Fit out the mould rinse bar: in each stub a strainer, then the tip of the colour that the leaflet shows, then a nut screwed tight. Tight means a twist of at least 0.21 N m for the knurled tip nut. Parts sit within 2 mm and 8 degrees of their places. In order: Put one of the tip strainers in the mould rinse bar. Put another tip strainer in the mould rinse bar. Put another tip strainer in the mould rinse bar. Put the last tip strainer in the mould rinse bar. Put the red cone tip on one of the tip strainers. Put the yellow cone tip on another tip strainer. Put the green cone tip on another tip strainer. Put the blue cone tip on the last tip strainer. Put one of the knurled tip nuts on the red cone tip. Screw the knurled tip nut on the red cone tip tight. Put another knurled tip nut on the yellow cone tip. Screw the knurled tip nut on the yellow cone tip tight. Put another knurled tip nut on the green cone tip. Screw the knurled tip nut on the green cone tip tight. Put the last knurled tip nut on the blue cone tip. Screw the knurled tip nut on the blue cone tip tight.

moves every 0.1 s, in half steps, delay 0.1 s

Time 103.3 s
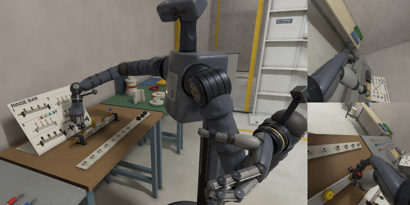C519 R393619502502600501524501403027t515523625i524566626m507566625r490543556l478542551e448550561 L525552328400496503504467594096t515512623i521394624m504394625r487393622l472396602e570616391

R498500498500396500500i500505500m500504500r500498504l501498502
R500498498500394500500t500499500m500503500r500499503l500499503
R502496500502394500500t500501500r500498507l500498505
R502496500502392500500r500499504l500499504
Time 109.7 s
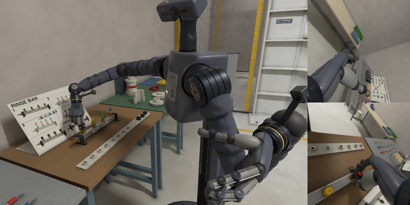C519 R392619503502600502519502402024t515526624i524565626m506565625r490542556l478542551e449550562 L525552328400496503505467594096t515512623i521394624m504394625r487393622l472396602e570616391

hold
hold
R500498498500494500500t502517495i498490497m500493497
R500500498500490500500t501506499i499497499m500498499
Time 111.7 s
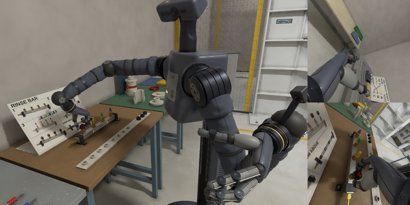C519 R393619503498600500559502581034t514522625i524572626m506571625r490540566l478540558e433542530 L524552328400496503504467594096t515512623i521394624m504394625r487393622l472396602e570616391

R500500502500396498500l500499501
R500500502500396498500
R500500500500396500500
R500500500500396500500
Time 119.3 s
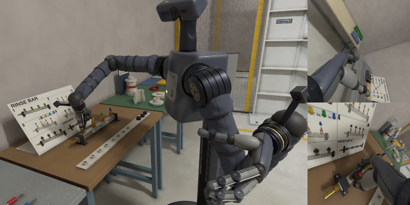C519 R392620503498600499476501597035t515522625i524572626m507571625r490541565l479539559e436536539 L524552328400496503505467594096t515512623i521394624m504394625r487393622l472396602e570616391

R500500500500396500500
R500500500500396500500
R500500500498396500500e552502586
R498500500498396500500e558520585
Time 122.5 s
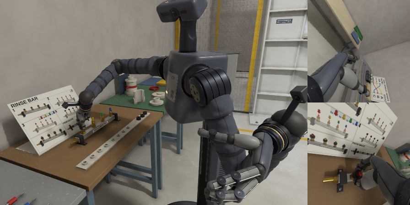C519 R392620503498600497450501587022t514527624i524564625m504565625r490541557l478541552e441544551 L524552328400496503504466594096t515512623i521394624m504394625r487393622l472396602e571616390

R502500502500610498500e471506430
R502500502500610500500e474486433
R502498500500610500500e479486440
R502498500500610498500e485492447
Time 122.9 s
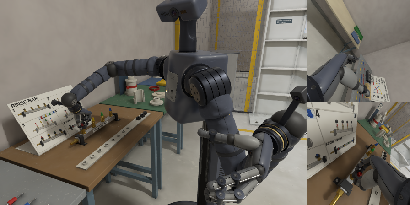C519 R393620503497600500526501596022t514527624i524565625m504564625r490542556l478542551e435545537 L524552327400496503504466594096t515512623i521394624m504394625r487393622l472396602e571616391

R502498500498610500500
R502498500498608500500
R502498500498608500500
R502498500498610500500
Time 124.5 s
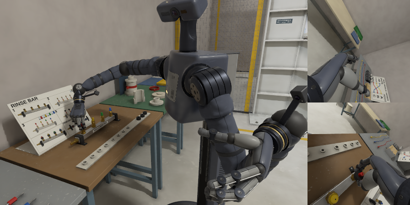C519 R394620503502600501510501401019t501529622i525559624m508567625r490543556l478542550e451549564 L525552328400496503505467594096t515512623i521394624m504394625r487393622l472396602e571616391

hold
Rt522536486i496487495m498481492
R497496497t513516497i498494498m499491497
R497492497500498502500t499500500i500500499m499500500
R497480497500484502500t500499500i500502500m500502500
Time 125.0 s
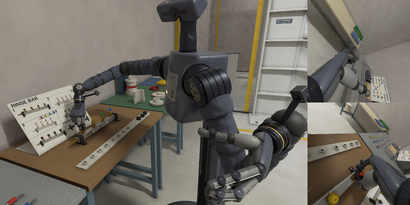C519 R394620503502600501510501401019t501529623i525559624m508567625r490543556l478542550e451549564 L525552328400496503505467594096t515512623i521394624m504394625r487393622l472396602e571616391

R497466497500470502500t501498500i500503500m500503500
R503454503500458500500t501497499i500503500m501504500
R515450514500454500500t505491500i500510500m500509500r500499502l500499501
R534462532500452500500t509485501i499518501m499515500r500498506l501498505
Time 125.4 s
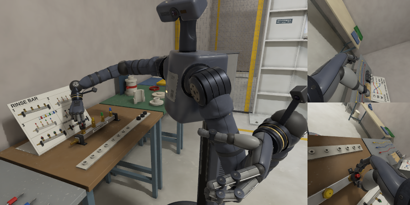C519 R394614503501600501529500404026t501526622i525563624m508570625r490543556l478542550e449547562 L524552328400496503504467594096t515512623i521394624m504394625r487393622l472396602e571616391

R554484549500452500500t510488502m499510500r500499505l500499504
R570500563500452500500t507494501i499509500m499503500r500499503l500500504
R580510574500452500500t504498501i499503500m499499500r500500502l501499504
R585514577500452498500t503500500r500500502l501499504
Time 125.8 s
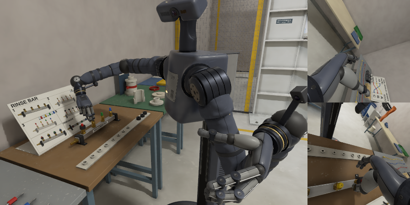C519 R404609512500600501560501420055t512512624i525580625m507583625r490541561l478540555e452545566 L524552328400496503504467594096t515512623i521394624m504394625r487393622l472396602e571616391

R587516577500452498500r500500502
R587516577500452498500r500500502l500500502
R587516577500452498500r500500502
R585516577500452498500r500500502
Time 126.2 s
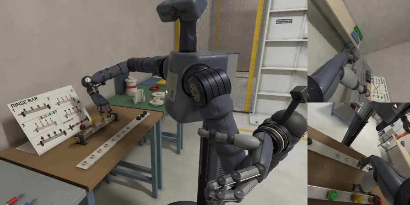C519 R422612528499600501584501446055t515512624i524581625m506582625r490541564l479539559e463545577 L524552328400496503504467594096t515512623i521394624m504394625r487393622l472396602e571616391

R585516579500452498500
R587516579500452498500r500499501
R587516577500452498500
R585520575500454498500
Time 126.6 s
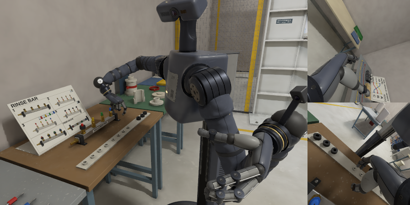C519 R440616545499600500598501478055t515512624i524581625m506582625r490541566l479539560e477543585 L524552328400496503504467594096t515512623i521394624m504394625r487393622l472396602e571616391

R585522575500454498500
R580532572500452498500
R573542566500452498500
R556544552500462498500
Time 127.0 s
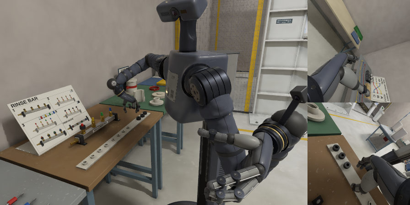C519 R457621560499600500599501513055t515512624i524581625m506582625r490540566l479539560e492540591 L525552328400496503504467594096t515512623i521394624m504394625r487393622l472396602e571616391

R536538533500474500500
R517524516500486500500
R507510506
R502502502
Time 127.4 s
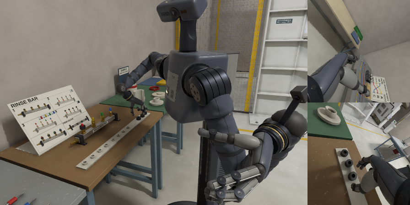C519 R466629568500600500594500534055t515512624i524581625m506582625r490540566l479539560e497538592 L525552328400496503504467594096t515512623i521394624m504394625r487393622l472396602e571616391

R502500500500500500500
hold
hold
R500512500t500502500i500498500m500498500
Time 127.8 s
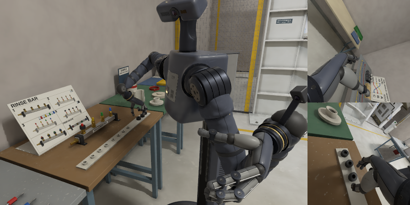C519 R466629569500600500594500534055t515512624i524581625m506582625r490540566l479539560e497538592 L525552328400496503504467594096t515512623i521394624m504394625r487393622l472396602e571616391

R500524500t500505500i500495500m500495500
R500528500t500505500i500495500m500495500
R500526500t500505500i500495500m500495500
R500520500t500504500i500495500m500495500
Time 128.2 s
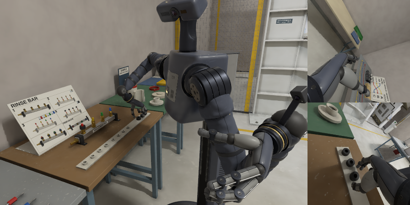C519 R467633569500600500594500534047t515515624i524577625m506578625r490540566l479539560e495539592 L524552328400496503504467594096t515512623i521394624m504394625r487393622l472396602e571616391

R500512500t500504500i500495500m500495500
R500506500t500503500i500495500m500495500
Rt500503500i500496500m500495500
Rt500504500i500496500m500495500
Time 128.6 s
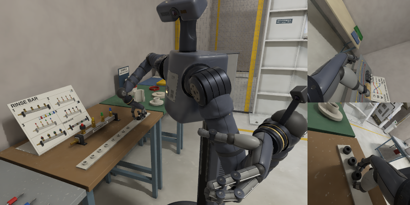C519 R466636569500600500594500534036t515520624i524571625m506571625r490540566l479539560e493539591 L524552328400496503504467594096t515512623i521394624m504394625r487393622l472396602e571616391

Ri500496500m500495500
Rt500504500i500496500m500495500
Rt500504500i500495500m500495500
Rt500499500i500498500m500500499
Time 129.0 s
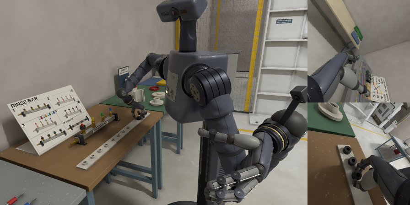C519 R466636569500600500594500534028t515523624i524566625m506566626r490540566l479539560e493539591 L524552328400496503504467594096t515512623i521394624m504394625r487393622l472396602e571616391

R500498500t501508498i499497499m500496498r500500499l500500499
R500486500t501517496i499494498m500493497r500500497l501500497
R500472500500498500500t502523494i499491497m499490496
R500456500500490500500r500500497l501500497e525494506
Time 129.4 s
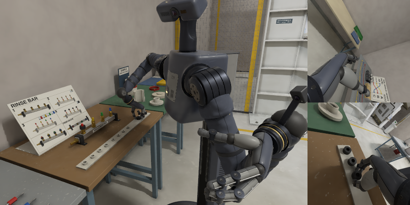C519 R466635569500600500594500534025t515524624i524565625m506564625r490540565l479539559e494539592 L524552328400496503504467594096t515512623i521394624m504394625r487393622l472396602e571616391

R498444498500478500500i498489497m500489496r500500497e529494507
R495428495500460500500r500500497l500500498e531494507
R486420491500442500500r500500497l500500498e526494504
R466432480500422500500
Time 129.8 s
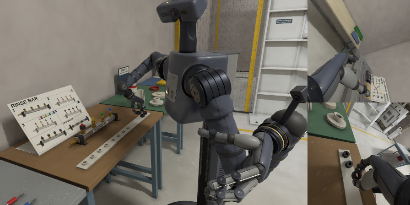C519 R466623568500600499587500549024t515525624i524565625m507564625r490540561l479539555e500537593 L525552328400496503504467594096t515512623i521394624m504394625r487393622l472396602e571616390

R444450467502406500500r500501497l500501498
R430470457502400498500
R424482454502400498500
R422490454500402500500t501521494r499501499l500501498
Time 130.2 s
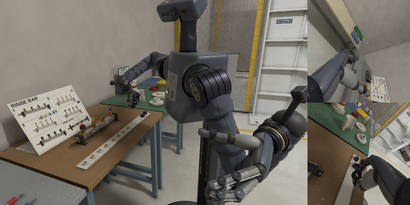C519 R456612562500600500540500591024t515525624i523565625m507564625r491541558l479540553e497538592 L525552328400496503504467594096t515512623i521394624m504394625r487393622l472396602e571616391

R422494454500402502500
R422496454500400502500
R423496452500400500500r500501499l500501499
R422496454498400500500
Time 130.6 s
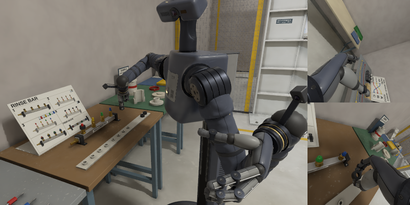C519 R439610552500600500469500595024t515525624i523565625m507564625r490541557l478541551e491539591 L525552328400496503504467594096t515512623i521394624m504394625r487393622l472396602e571616391

R422496454498400502500
R422494455498400502500
R422496454500400502500
R422496454498400502500
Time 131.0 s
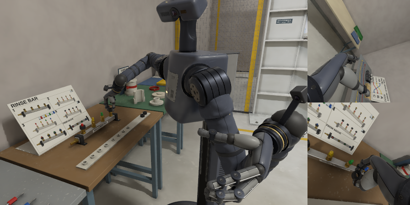C519 R423609542501600500413501550024t515525624i523565625m507564625r490542556l478542550e493539591 L525552328400496503504467594096t515512623i521394624m504394625r487393622l472396602e571616391

R422498455498402502500
R425500458498414502500
R435502463498430502500
R451504472496454501500
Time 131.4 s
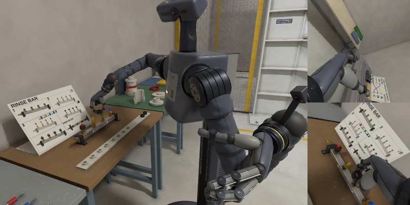C519 R407609533501600501402501483024t515525624i523565625m507564625r490542556l478542550e488540590 L525552328400496503504467594096t515512623i521394624m504394625r487393622l472396602e571616391

R465502482498474502500
R484500490498488502500
R495500495
Rm499490497r500501500
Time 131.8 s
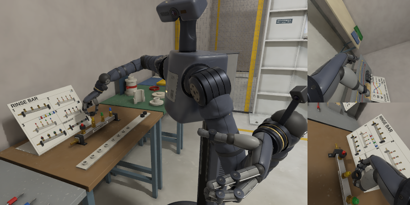C519 R399609528500600500409500459024t515525624i523565625m507564625r490542556l478542550e482542587 L524552328400496503504467594096t515512623i521394624m504394625r487393622l472396602e571616391

R500500500500500500500
hold
hold
R500500500
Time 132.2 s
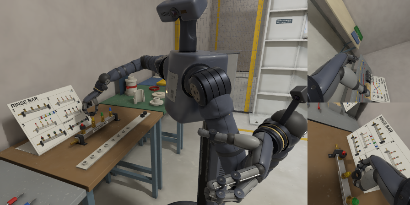C519 R399609528500600500409500459024t515525624i523565625m506564626r490543556l478542550e482542587 L524552328400496503504467594096t515512623i521394624m504394625r487393622l472396602e571616391

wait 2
R504500493
R506500483
R509502479498500500500
R508504481
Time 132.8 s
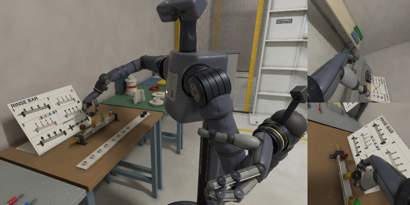C519 R400609526500600500409500459024t515525624i523565625m506564626r490543556l478542550e481543587 L524552328400496503504467594096t515512623i521394624m504394625r487393622l472396602e571616391

R505508487
R502514492
R501520496
R500522498
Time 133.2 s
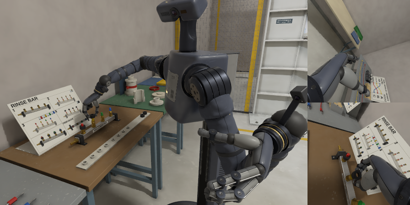C519 R401612524500600499409500459024t515525624i523565625m506564626r490543556l478542550e480543587 L525552328400496503504467594096t515512623i521394624m504394625r487393622l472396602e571616391

R500522500
R502520500
R500516500
R500512500
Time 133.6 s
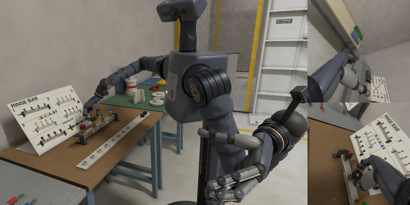C519 R401616523500600499409500459024t515525624i523565625m506564626r490543556l478542550e479544586 L524552328400496503504467594096t515512623i521394624m504394625r487393622l472396602e571616391

R500510500
R500508500
R500506500500506500500
R500502500500514500500
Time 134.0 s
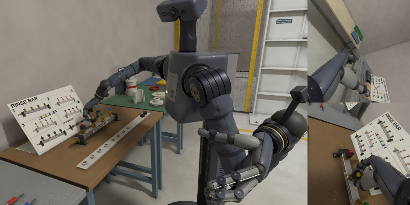C519 R401618524500600499408500460024t515525624i523565625m506564626r490543556l478542550e479545586 L525552328400496503504467594096t515512623i521394624m504394625r487393622l472396602e571616391

R502504500500534500500
R502504500500558500500
R502504502500584498500
R502504502500604498500
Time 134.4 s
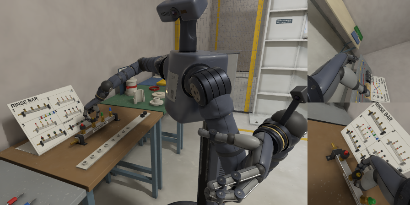C519 R401618524500600499401500490024t514525624i523565625m506564626r490543556l478542550e478546585 L525552328400496503504467594096t515512623i521394624m504394625r487393622l472396602e571616391

R502502500502612500500
R502502500502614500500e425540442
R502502500500614500500
R502502500502612498500
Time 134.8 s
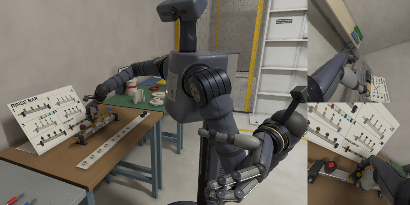C519 R401618524499600499424500565024t514525624i523565625m506564626r490543556l478542550e466553577 L525552328400496503504467594096t515512623i521394624m504394625r487393622l472396602e571616391

R502504500502612498500e433526427
R502504498500614498500e434496430
R502502498500614498500e439474435
R502502498500612498500e449464443
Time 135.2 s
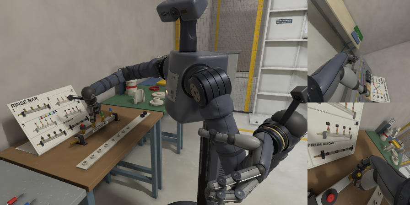C519 R401618524498600499496500600024t514525624i523565625m506564626r490543556l478542550e452557563 L525552328400496503504466594096t515512623i521394624m504394625r487393622l472396602e571616391

R502502498500612498500e460460452
R502502498500614498500e467458457
R500502498500614498500e475456466
R500502498500612500500e486474480
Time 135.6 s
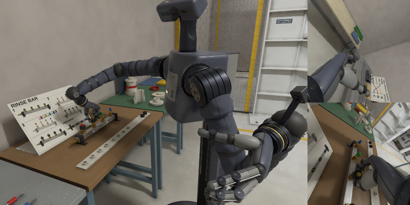C519 R402618524499600501570500571024t514525624i523564625m506564626r490543556l478542550e443549552 L524552328400496503504467594096t515512623i521394624m504394625r487393622l472396602e570616391

R500502498500612500500
R500502498498612500500
R500502500498612502500
R500502500498612502500
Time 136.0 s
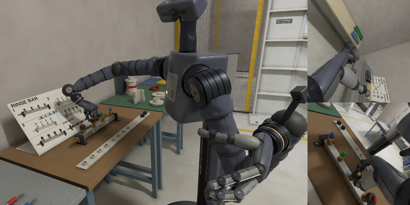C519 R401618523500600501600500497024t514525624i523564625m506564626r490543556l478542550e442547551 L524552328400496503504467594096t515512623i521394624m504394625r487393622l472396602e571616390

R498502500500612500500
R498504500500612500500
R498502500500612502500t503521494i499490497m499490496
R500502500498612502500
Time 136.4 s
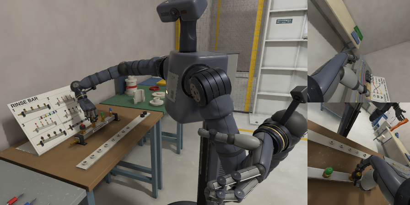C519 R401618523501600502566500425024t514525624i523564625m506564626r490543556l478542550e449549562 L525552328400496503505467594096t515512623i521394624m504394625r487393622l472396602e571616390

R500504502498612502500
R500502502500606502500
R500502500500568502500
hold
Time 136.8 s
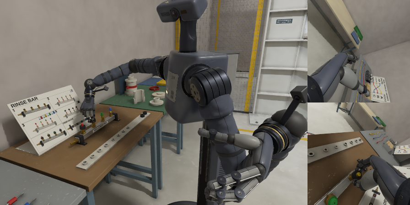C519 R401618523502600500495500400024t514525624i524564625m505564625r490543556l478542550e464547577 L525552328400496503505467594096t515512623i521394624m504394625r487393622l472396602e571616390

R500502500
hold
Rt503516496i499493498m500493497
R500502500500496502500t501506499i500498499m500498499
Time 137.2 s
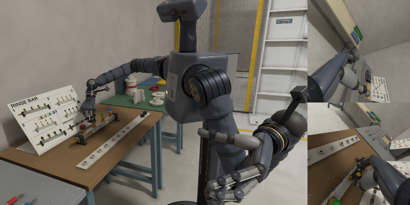C519 R401618523502600500491500400024t514525624i524564625m505564625r490543556l478542550e467547579 L525552328400496503504467594096t515512623i521394624m504394625r487393622l472396602e571616390

R500502500500490502500t500499500i500501500m500501500
R500502500500478500500t500498500i500502500m500502500
R500502500502460500500t500497500i500503500m500503500
R500502500502432500500t500496500i500503500m500504500e452504460
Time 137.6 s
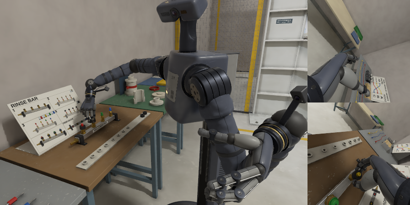C519 R401619523501600500502500400028t515523624i524567625m506566625r490543556l478542550e465547578 L525552328400496503504467594096t515512623i521394624m504394625r487393622l472396602e571616390

R502500498500408500500t500498500i500503500
R500498498500396500500t500501500i500503500m500504500r500500503l500500502
R500498500500394500500r500499504l500499504
R500498500500394498500m501502500r500498507l501498506
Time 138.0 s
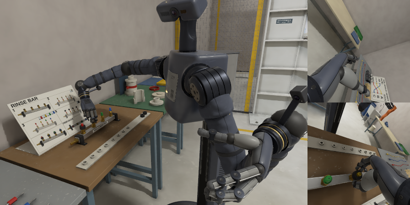C519 R401619523500600500563500423034t515521624i524571625m506570625r490543558l478542552e454549568 L524552328400496503504467594096t515512623i521394624m504394625r487393622l472396602e571616391

R502500500502394498500r500499504l500499503
R500500500502394500500r500500503l500500502
R500498502502394500500r500500502l500500502
R500498500502394500500e480482469
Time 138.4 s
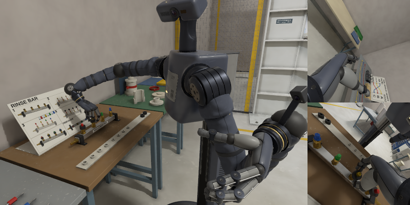C519 R401619523500600500599500489034t515522624i524571625m506572625r490541563l478541556e444550554 L524552328400496503504467594096t515512623i521394624m504394625r487393622l472396602e571616391

R500498500502394500500r500500502e481468475
R500500502502394500500r500499501l500500501
R500500502502394498500r500499501e498472500
R500500502500394498500r500499501
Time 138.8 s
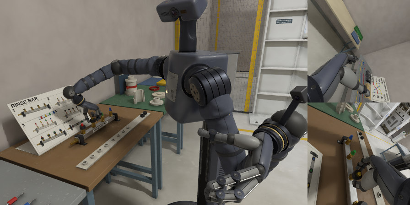C519 R401619524499600501579500562034t515522624i524571625m506572625r490541565l478540558e441545550 L524552327400496503504466594096t515512623i521394624m504394625r487393622l472396602e571616391

R500498500500394500500l501499501
R500500500500396500500
R500500500500396500500
R500500500500396500500
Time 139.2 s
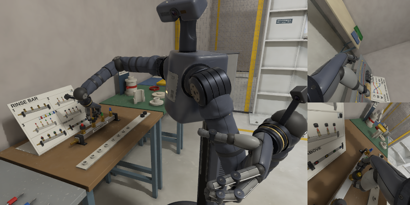C519 R401619524499600500512500599034t515522624i524571625m506572625r490540566l479539559e443540554 L524552328400496503504467594096t515512623i521394624m504394625r487393622l472396602e571616391

R500500500500396500500
R500500502500396500500
R500500502500396500500
R500500500500396500500
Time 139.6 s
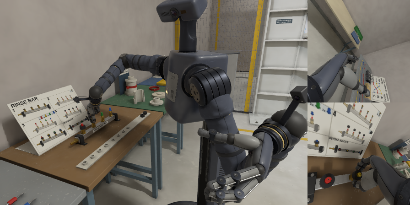C519 R401619524500600500439500580034t515522624i524571625m506572625r490540566l479539559e451537566 L524552328400496503505467594096t515512623i521394624m504394625r487393622l472396602e571616390

R500500500500396500500
R498500500498394500500
R500500502498398500500
R500498502498410502500
